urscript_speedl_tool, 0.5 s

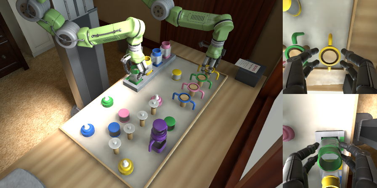R -34 676 801, 0 100 0, -78 0 62, 51, tips 18 -34 146, 18 33 147, -18 34 147, -18 -34 146. L 368 691 857, 0 100 0, 61 0 79, 58, tips 18 37 147, 18 -37 146, -18 -37 146, -18 37 146. Base. Camera 760, 0 72 69, 100 0 0

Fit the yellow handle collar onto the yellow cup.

speedl(in_tool([0.000, 0.000, 0.000, 0.00, 0.00, 0.00]), a=5) # right
rq_move(126) # right
set_thumb([0.000, -0.026, 0.002]) # right
set_index([0.000, 0.032, 0.002]) # right
set_middle([0.000, 0.032, 0.002]) # right
set_ring([0.000, -0.030, 0.003]) # right
speedl(in_tool([0.000, 0.000, 0.000, 0.00, 0.00, 0.00]), a=5) # left
rq_move(196) # left
set_thumb([0.000, -0.028, -0.006]) # left
set_index([0.000, 0.037, -0.008]) # left
set_middle([0.000, 0.038, -0.008]) # left
set_ring([0.000, -0.036, -0.009]) # left
set_base([0.000, 0.000, 0.000])
